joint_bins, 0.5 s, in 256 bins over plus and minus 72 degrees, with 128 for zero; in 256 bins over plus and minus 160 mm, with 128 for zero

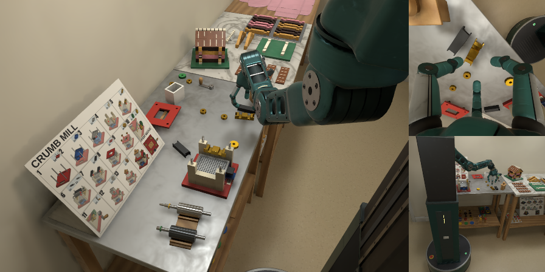R joints 61 41 53 -13 -54 -160, 349 -528 955, 1 -4 -100, -22 97 -4, 60, tips 0 -38 152, 33 19 153, -33 19 152. Torso joints 797. Base. Camera 130 437 1700, 28 -67 -69, -92 -38 0

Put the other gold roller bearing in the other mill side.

128 128 129 128 126 128 104 128 128 128 128 128 128 128 128 128 106 128 128 128
